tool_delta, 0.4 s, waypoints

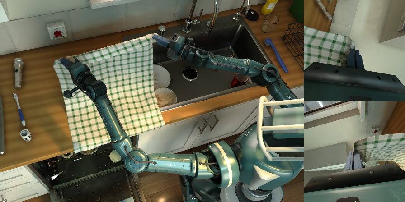R 105 960 837, -89 0 47, 0 100 1, 2. L -260 987 708, -69 18 70, -12 -98 13, 2. Camera 2241, 8 87 48, 100 -9 0

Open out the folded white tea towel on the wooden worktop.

R499499499500500500498 L500501498500500500498
